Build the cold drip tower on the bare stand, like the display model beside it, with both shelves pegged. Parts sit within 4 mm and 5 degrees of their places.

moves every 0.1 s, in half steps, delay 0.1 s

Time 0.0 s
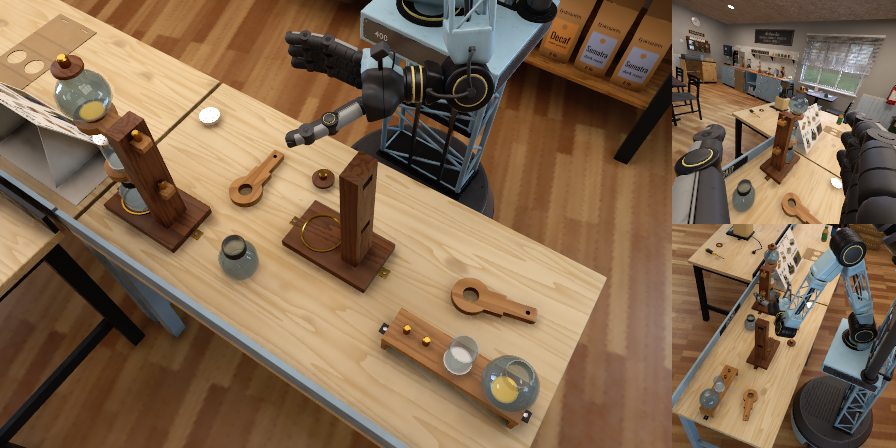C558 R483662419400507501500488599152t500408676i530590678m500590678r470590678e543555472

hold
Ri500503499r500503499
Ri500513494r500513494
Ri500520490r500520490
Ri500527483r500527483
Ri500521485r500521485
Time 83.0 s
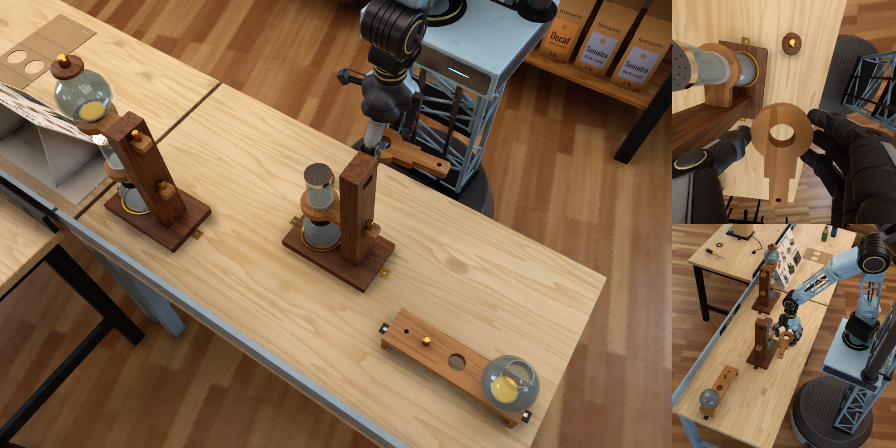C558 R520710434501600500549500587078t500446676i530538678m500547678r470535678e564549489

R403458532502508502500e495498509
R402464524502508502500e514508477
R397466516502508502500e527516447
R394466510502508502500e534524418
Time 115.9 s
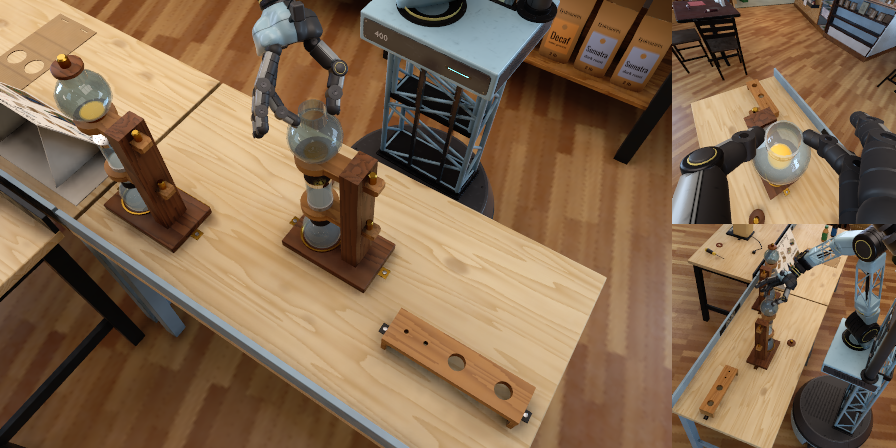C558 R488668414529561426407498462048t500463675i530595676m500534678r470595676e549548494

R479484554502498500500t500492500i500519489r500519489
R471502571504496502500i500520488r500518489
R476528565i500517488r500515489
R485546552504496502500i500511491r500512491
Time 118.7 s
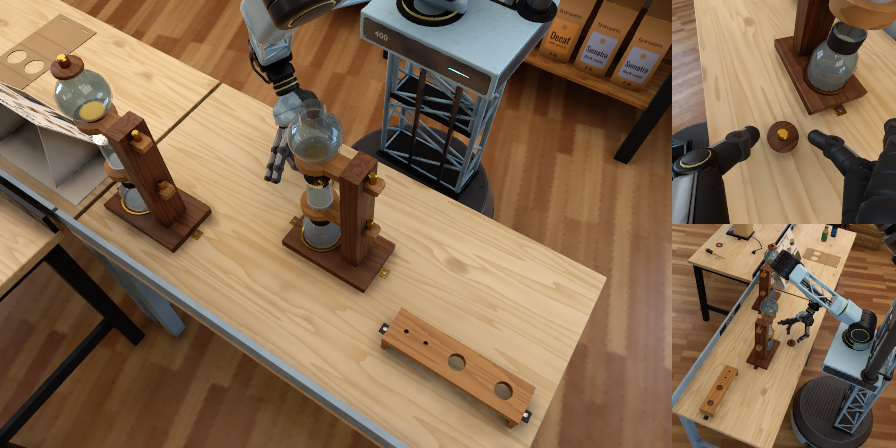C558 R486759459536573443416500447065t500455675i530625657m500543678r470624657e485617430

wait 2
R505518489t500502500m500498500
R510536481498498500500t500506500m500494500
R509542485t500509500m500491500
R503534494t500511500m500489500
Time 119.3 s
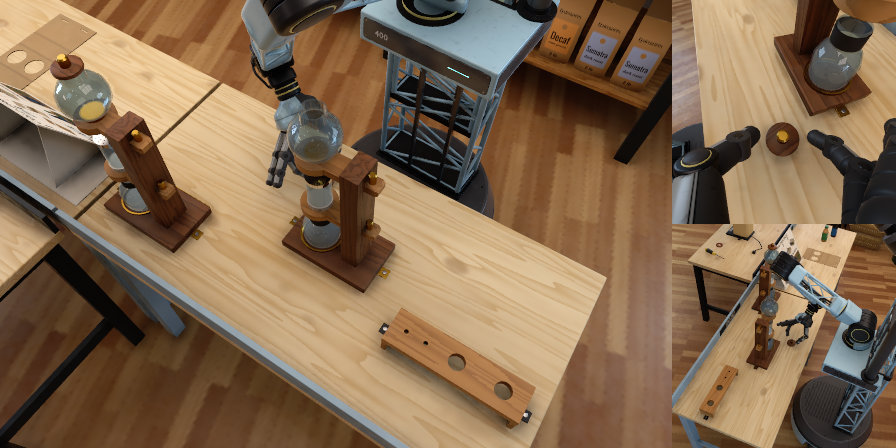C558 R487762457537573443416500446061t500457675i530625657m500541678r470624657e484620429

R500520500t500511500m500489500
Rt500502500m500497500
Rt500507499i500496504m500489498r500498502
Rt500502500i500501500m500498500r500500499
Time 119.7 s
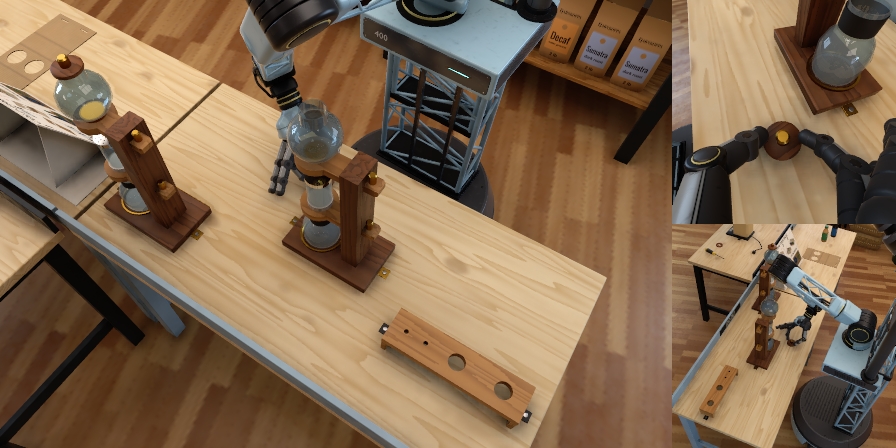C558 R488767456537573443416500446039t500467676i530625657m500530678r470624657e482625428

Rt500504501m500498501
Rt500504499i500500499m500495499r500500499
R500500500t500500501i500501499m500500501r500503497
Rt500502500m500498500
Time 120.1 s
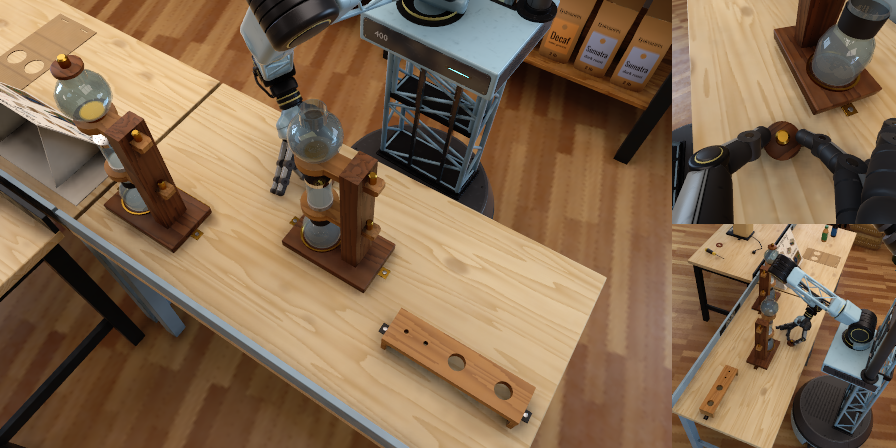C558 R488767456537573443416500446031t500471676i530623658m500525678r470620661e482625428

Rt500504501i500503497m500497501
Rt500505500r500505495
Rt500505500m500495500
Rt500501500m500495500
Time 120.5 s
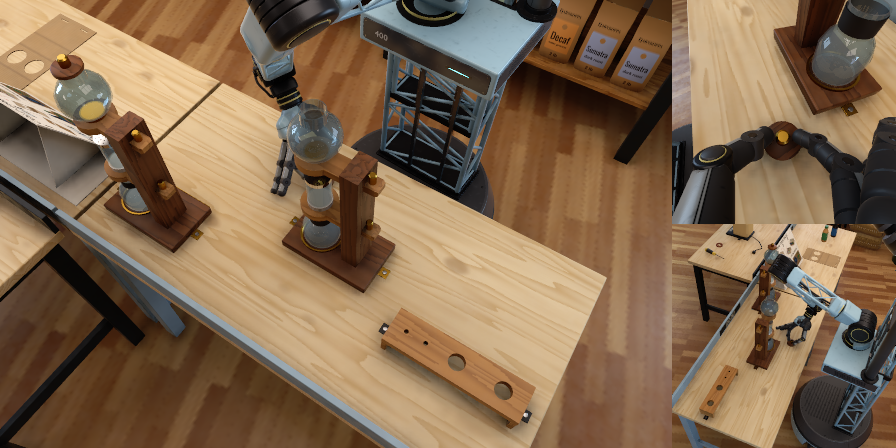C558 R488767456537573443416500446023t500475676i530621660m500521678r470620661e482625428

Rm500495500
Rt500502499m500498499
Rt500505499i500502498m500495498r500503497
Ri500498501m500494497r500499500
Ri500496503r500497502
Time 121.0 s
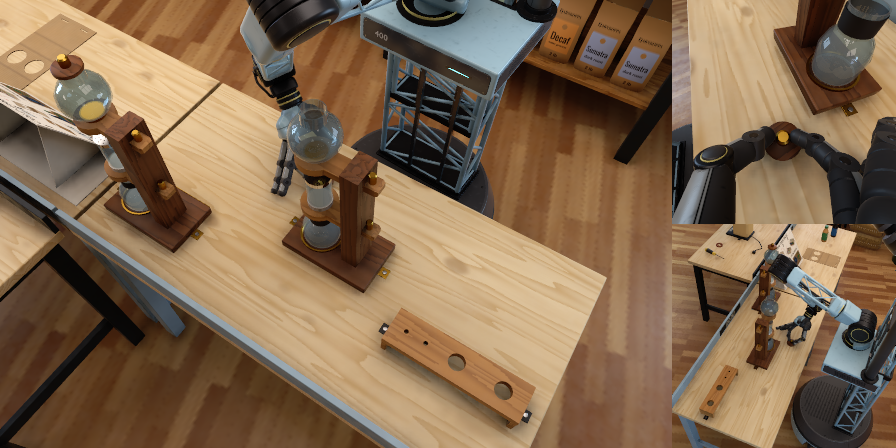C558 R488767456537573443416500446019t500476676i530620661m500518678r470619662e482625428

Rt500505499i500496503m500494498r500497502
Rt500506498i500497502m500493498r500498502
Rt500507498i500498502m500491497r500499501
Rt500508497i500499501m500490496r500499500
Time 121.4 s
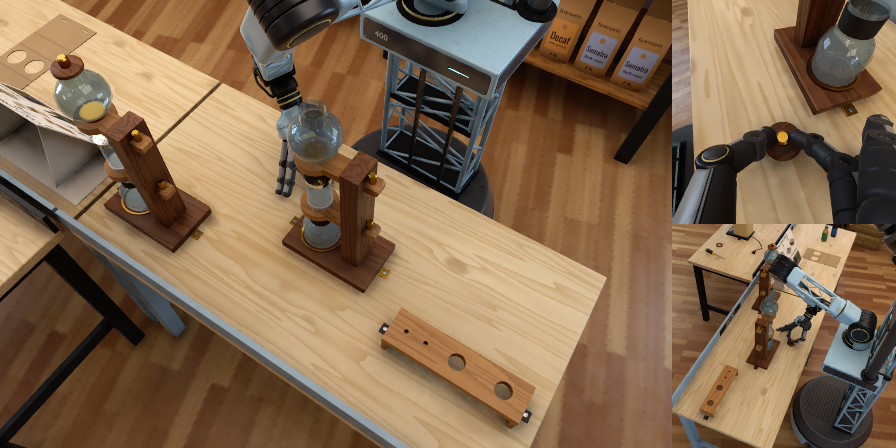C558 R488767456537573443416500446016t500477676i530610669m500517677r470610669e482625428

R500488500t500509497m500488496r500498501
R500466500i500499501r500498501e518468502
R498438498t500508497m500489496r500494503e533440509
R493416495t500504499m500494498e546416518
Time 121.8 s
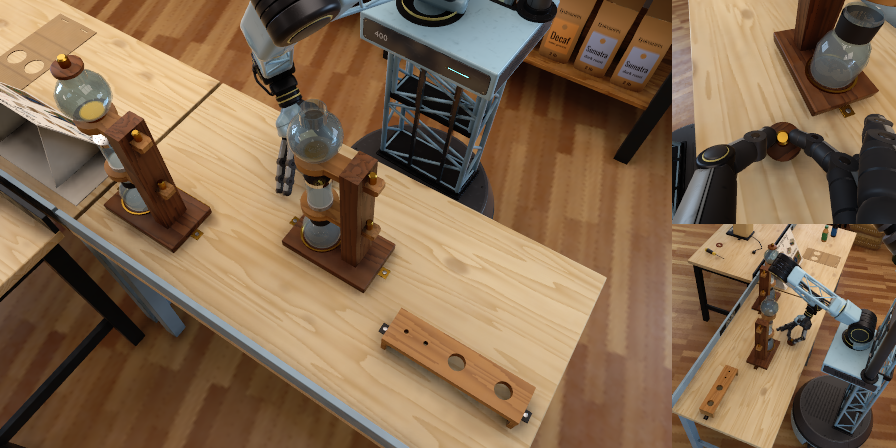C558 R488764456537573442416500446015t500478676i530609670m500516677r470608670e484622428

R489402491t500505498m500492497r500494503e557398525
R489396491t500507498m500491497r500494503e563394532
R489394491m500489496r500494503e568396538
R487394491t500509497m500488495r500495502e571400543
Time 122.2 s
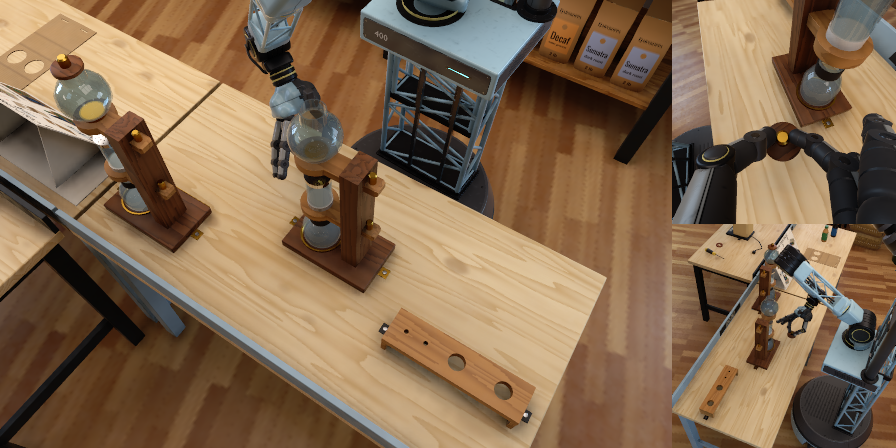C558 R486745454536573443416499446015t500478676i530608670m500516677r470601674e495602433

R487394489m500487495r500496502e573404549
R487394489t500509497e577408553
R489394487e580414559
R489394485e580418563
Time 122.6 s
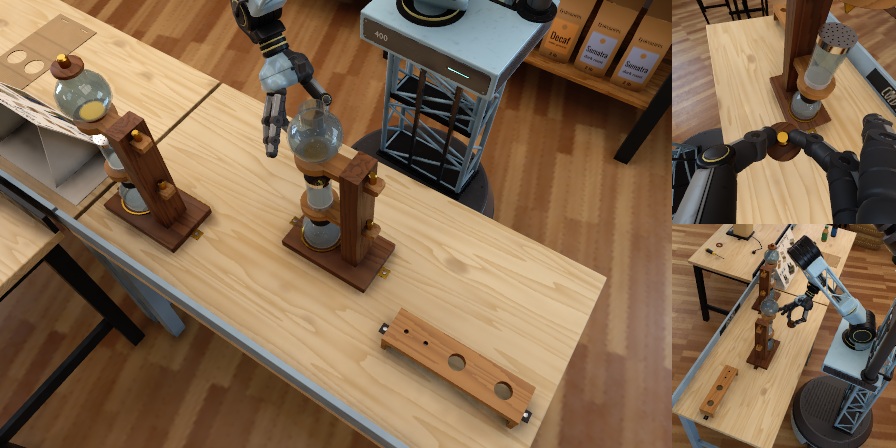C558 R483722452536573442416499446015t500478676i530608670m500516677r470595676e512581443

R490396481
R490396479
R492396475500500500500
R493396473
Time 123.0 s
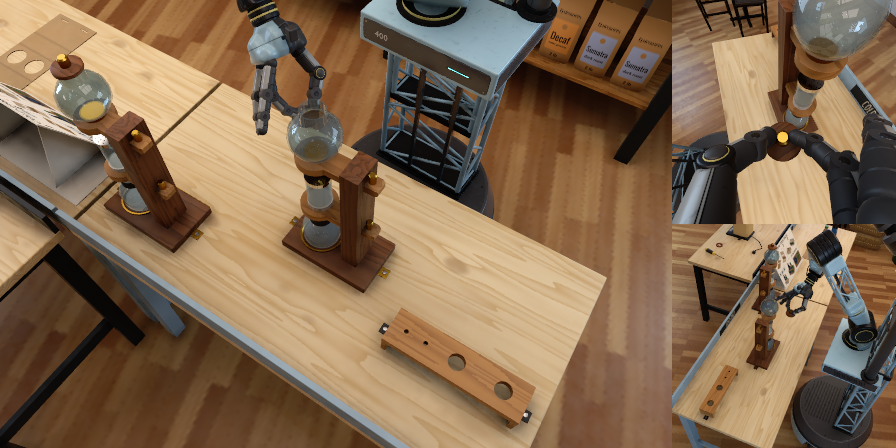C558 R481700448536573442416499446015t500478676i530608670m500516677r470595677e529565458

R495400470e566454576
R495408468
R497414466
R499420466498502498500
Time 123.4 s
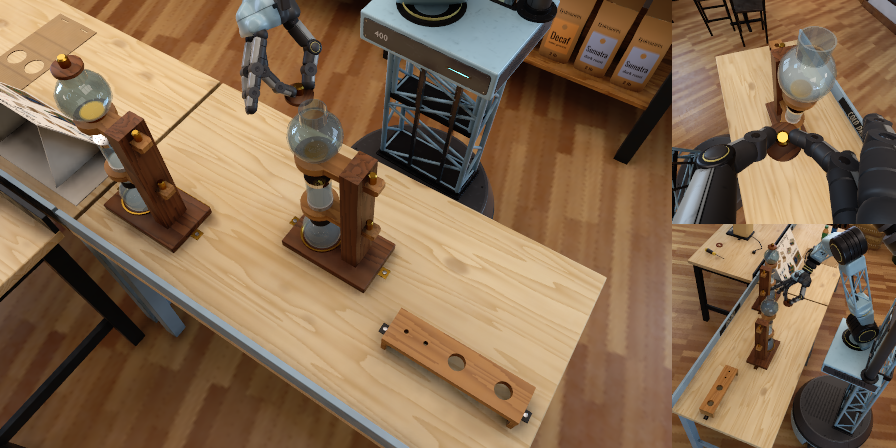C558 R480679442536574443416500446015t500478676i530608670m500516677r470595677e543554475

R499426466
R501432464
R502436460e536498503
R506438459e545508468
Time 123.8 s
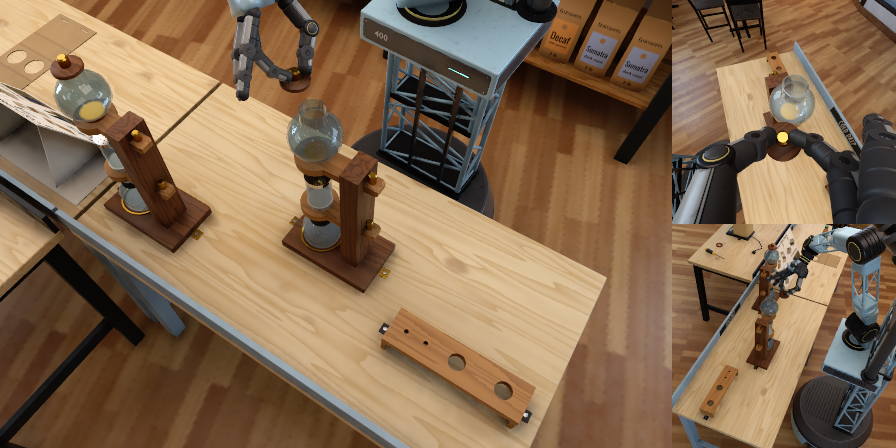C558 R479663435536573442415500447015t500478676i530608670m500516677r470595677e550549488

R515456448e541510464
R522476442e532508475
R521498450e520508482
R520514460e511506485
